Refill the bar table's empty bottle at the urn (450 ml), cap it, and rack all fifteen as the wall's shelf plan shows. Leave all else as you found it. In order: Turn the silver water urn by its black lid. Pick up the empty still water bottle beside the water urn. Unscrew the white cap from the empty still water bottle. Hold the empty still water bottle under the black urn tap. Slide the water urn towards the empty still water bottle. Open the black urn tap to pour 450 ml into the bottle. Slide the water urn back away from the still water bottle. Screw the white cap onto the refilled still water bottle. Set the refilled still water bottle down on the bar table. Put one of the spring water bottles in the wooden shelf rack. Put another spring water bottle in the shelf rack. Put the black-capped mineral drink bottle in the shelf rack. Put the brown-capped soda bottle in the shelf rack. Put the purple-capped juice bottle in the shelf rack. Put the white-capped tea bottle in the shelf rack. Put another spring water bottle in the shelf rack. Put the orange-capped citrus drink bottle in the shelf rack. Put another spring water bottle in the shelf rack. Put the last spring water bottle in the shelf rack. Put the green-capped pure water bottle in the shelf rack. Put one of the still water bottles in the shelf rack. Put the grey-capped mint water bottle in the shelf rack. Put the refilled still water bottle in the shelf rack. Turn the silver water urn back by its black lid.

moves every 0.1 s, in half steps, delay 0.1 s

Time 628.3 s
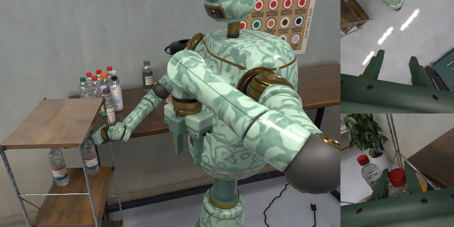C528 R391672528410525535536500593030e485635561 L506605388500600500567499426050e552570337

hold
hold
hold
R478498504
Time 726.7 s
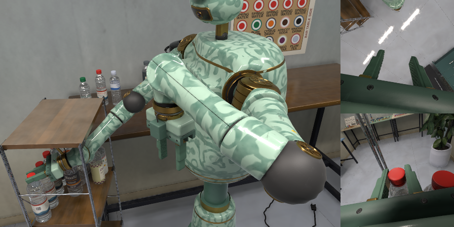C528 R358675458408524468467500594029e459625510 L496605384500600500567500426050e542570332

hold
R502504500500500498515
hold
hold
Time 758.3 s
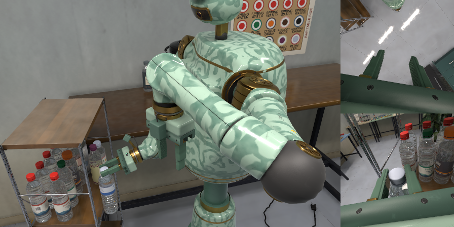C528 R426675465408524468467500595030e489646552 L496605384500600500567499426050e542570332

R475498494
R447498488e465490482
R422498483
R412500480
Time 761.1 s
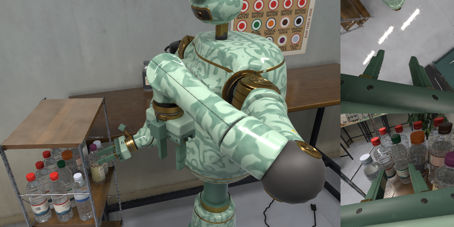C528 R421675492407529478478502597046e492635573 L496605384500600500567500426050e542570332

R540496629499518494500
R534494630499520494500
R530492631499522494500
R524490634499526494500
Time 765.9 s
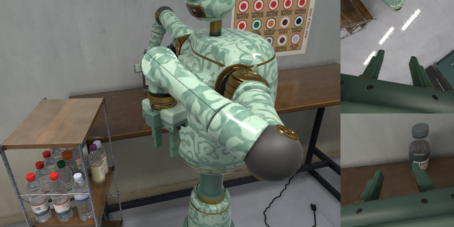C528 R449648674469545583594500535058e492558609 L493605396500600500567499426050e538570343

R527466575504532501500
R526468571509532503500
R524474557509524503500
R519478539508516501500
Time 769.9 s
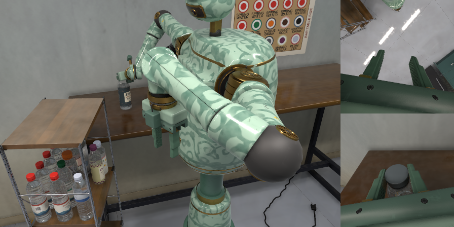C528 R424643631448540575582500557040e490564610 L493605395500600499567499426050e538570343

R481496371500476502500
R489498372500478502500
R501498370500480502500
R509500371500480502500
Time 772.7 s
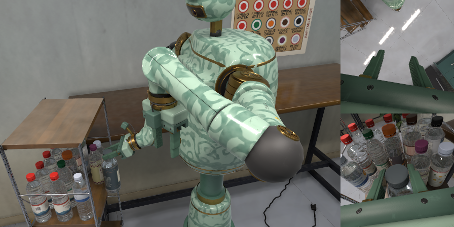C528 R419679496408539502502500600040e477640565 L493605395500600500567500426050e538570343

R418498497e455474485
R437500498
R464508500
R486514500
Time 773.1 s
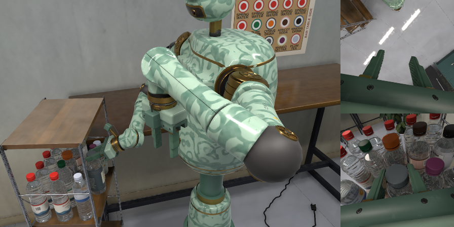C528 R403679495408539502502500600040e470636561 L493605395500600500567499426050e538570343

R500510500
R502502502
hold
hold
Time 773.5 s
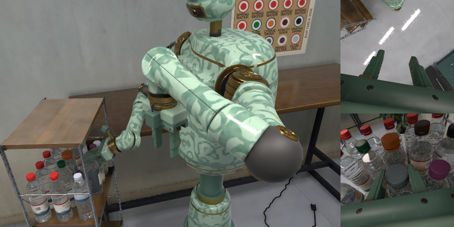C528 R402681495408539501502500600040e470636561 L493605395500600500567500426050e538570343

R502502500
R502504500
R502506502
hold
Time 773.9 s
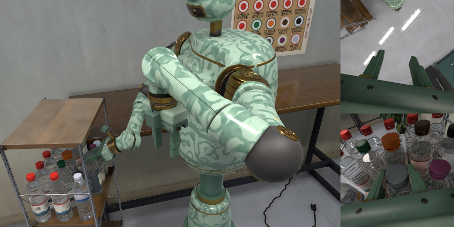C528 R402681495408539501502500600040e470636561 L493605395500600500567500426050e538570343

hold
R500508502500500498515
hold
hold
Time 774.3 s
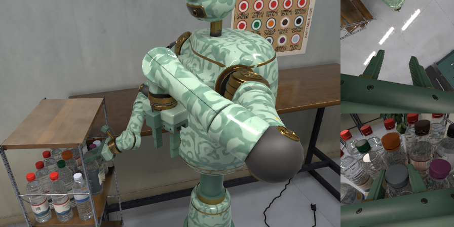C528 R402682495408539501502500600055e470636561 L493605395500600500567500426050e538570343

hold
R514492500
R536480500
R556472517500500502500
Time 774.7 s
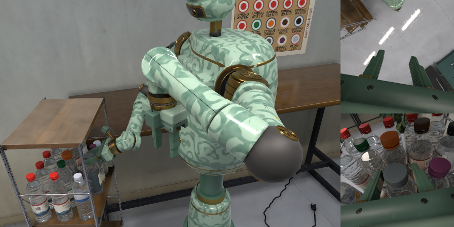C528 R404681495408540501501500600055e471637562 L493605395500600500567500426050e538570343

R562472544501502506500
R565476572502504510500
R564478593502506510500
R562480605500506512500e545470586
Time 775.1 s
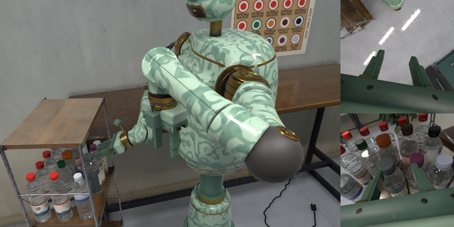C528 R416676504407537502502500600055e477637571 L493605395500600500567500426050e538570343

R561480610500506512500e542460584
R558478608502506512500
R558476608502506510500
R557474610501506508500
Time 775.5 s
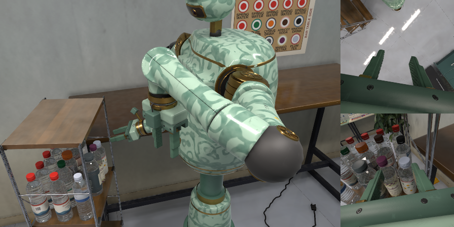C528 R429672526405530506506500600055e486629589 L493605395500600500567500426050e538570343

R555472612501506508500
R553470613501508506497
R555470611501510504500
R557474610500514502500
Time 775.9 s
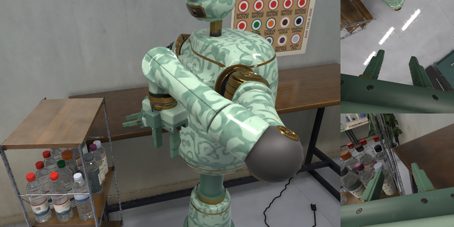C528 R440667549404525510510500599052e495614604 L493605395500600500567500426050e538570343

R561476610500518500500
R567478611500522498500
R569480610499526496500
R568482606499528496500
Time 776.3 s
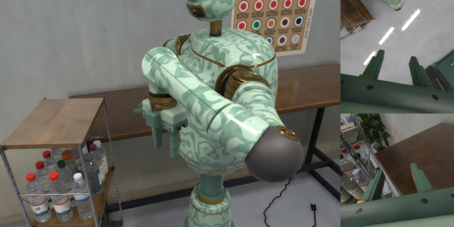C528 R455661575406527523524501597052e500593613 L493605395500600500567500426050e538570343

R567484600499528496500
R559486586499526496500
R546490567501520496500
R528492544502514498500
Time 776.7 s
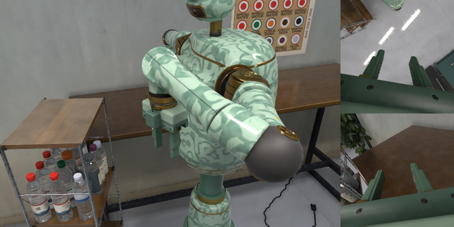C528 R467658593412530537539501592052e499585614 L493605395500600500567500426050e538570343

R513496520
hold
hold
hold
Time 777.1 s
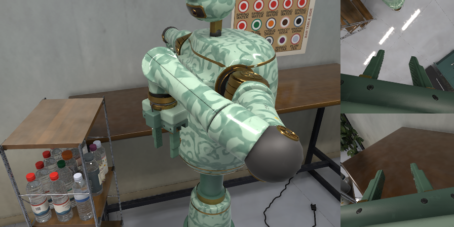C528 R471658598415531542545500590052e499583614 L493605395500600500567500426050e538570343

B500500497
B501501490
B502502479
B503503467
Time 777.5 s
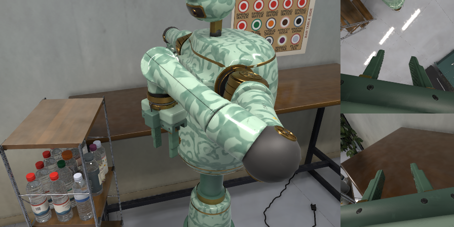C528 R473658599416531544547500589052e503583615 L491605396500600500565500424050e534570343

B505503456
B506504447
B506505439
B507505431
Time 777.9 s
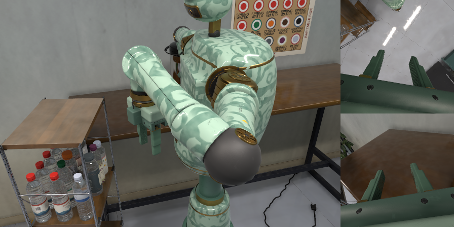C528 R488658605423531556558500581052e522583616 L478605401500600500554500416050e511570343

B508505426
B508506422
B509506420
B509506420
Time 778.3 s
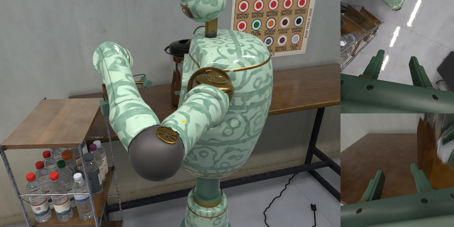C528 R514658610437531571575500566052e550583613 L459605413500600500534499406050e478570349

B508506422
B508506425
B507505430
B506505437
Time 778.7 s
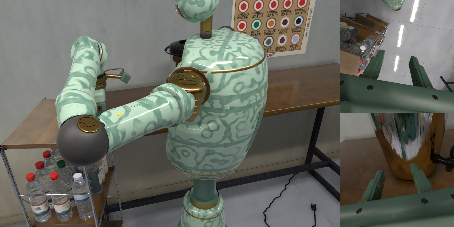C528 R541658608455531584588500548052e576583604 L443605429500600499512499401050e447570363

B506505445
B505504454
B504502464
B503502476
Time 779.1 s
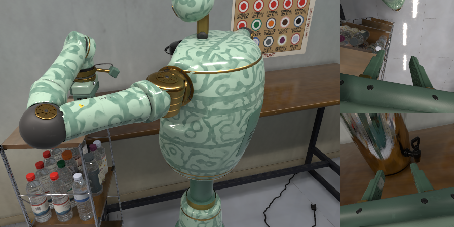C528 R558658604468531590594500534052e591583596 L434605442500600499497499400050e430570375

B501501488
hold
hold
hold
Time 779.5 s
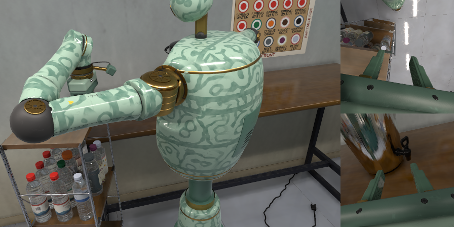C528 R562658603471531591595500530052e593583594 L433605445500600499493499400050e427570377

hold
R504500501500502500500
R531500505504514499500
R562498510506528501500
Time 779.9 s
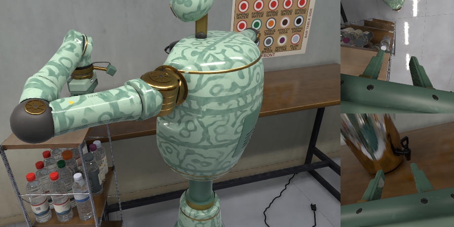C528 R563658603473530591596500529052e593584594 L433605445500600500494500400050e427570376

R589490512508536501500
R606476513508536501500
R612458514506530501500
R610444514502522500500
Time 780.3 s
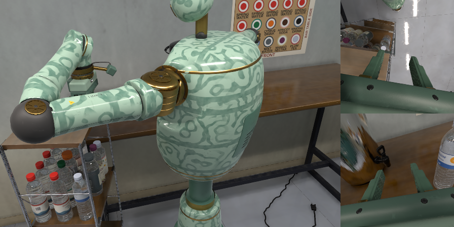C528 R579656606493526596600500508052e594583594 L433605445500600500494500400050e427570376

R600434516502516500500
R588432516502516500500
R567442515502514500500
R547458513502510500500
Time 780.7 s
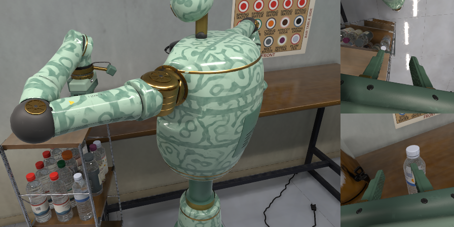C528 R600643609505525597600500495052e590570596 L433605445500600500494500400050e427570376

R525476506
R511492502
hold
R500500500
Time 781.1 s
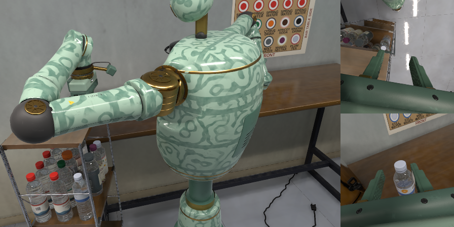C528 R607638610509524597600500490052e588565596 L433605445500600500494500400050e427570376

R500500502
R503510518
R506520536
R508526547
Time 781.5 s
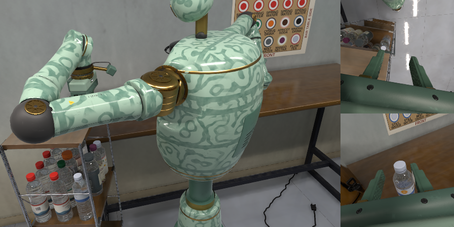C528 R607638612509524597600500490052e588565596 L433605445500600500494500400050e427570376

R510526551500500500496
R508520547
R504512538
R504504522
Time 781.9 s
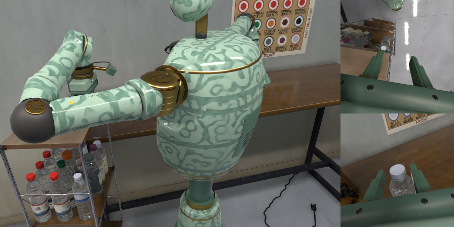C528 R609644622509524597600500491048e587567597 L433605445500600500494500400050e427570376

hold
hold
R500500498498502500472
hold
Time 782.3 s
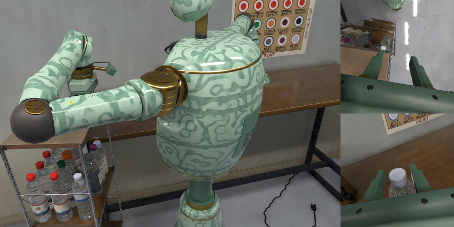C528 R609644625509524597600500491048e586566597 L433605445500600500494500400050e427570376

R500498500500500500500
hold
hold
hold
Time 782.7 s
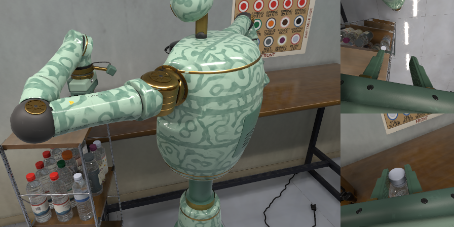C528 R609645625510525596599500490030e586566597 L433605445500600500494499400050e427570376

hold
hold
R500498498
hold
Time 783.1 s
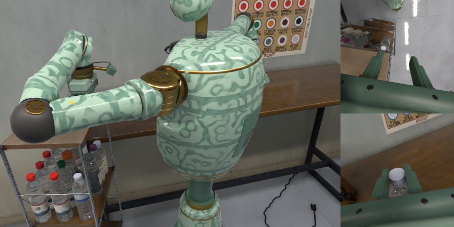C528 R609645625510525596600500490030e586566597 L433605445500600500494500400050e427570376

hold
R488484486500492500500
R472472466500484500500
R445474438500470500500
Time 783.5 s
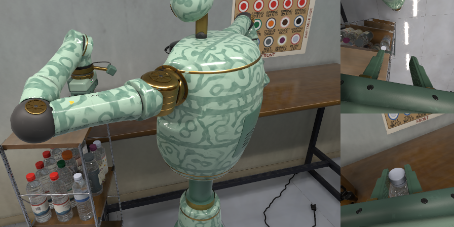C528 R608644624508525597600500492030e586565597 L433605445500600499494499400050e427570377

R421484414502458500500
R407496404500452500500
R399508405500450500500
R393520414500452502500
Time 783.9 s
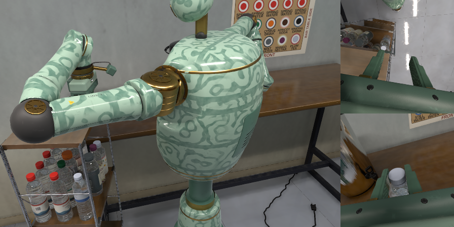C528 R594640608483525595598500518030e589568596 L433605445500600499494499400050e427570377

R388530423500456502500
R385536428500458502500
R383540430500458502500
R385542430500458500500
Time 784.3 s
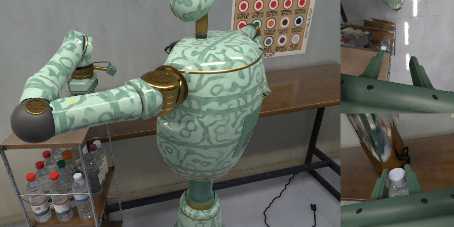C528 R568647590451524583586500551030e595583593 L433605445500600499494499400050e427570377

R385542428500458500500
R382542426498458500500
R383542428498458500500e498560486
R383540428500456500500
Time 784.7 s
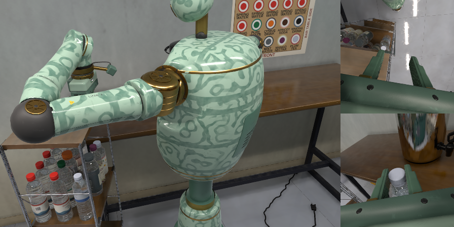C528 R543657575429525566569500573029e597596589 L433605445500600500494499400050e427570377

R382536426500456500500
R386534424498456500500
R386530424498456500500
R384524424500454500500
